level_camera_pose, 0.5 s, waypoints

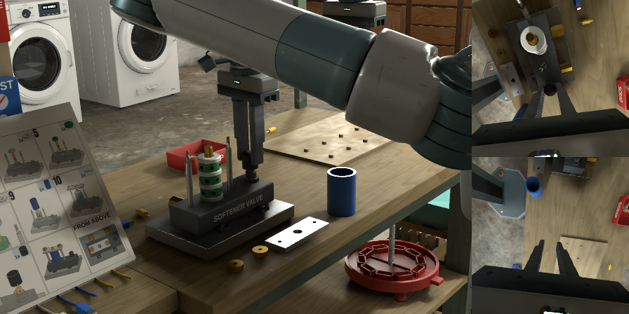R 237 313 1388, 0 100 0, -73 0 69, 32. L 10 418 1221, 0 100 0, -63 0 78, 31. Base. Camera 538, -1 32 95, 100 4 0
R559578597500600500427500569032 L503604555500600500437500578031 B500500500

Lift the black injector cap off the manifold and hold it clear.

R549581590500600500427499569032 L497579547500600500437500578000
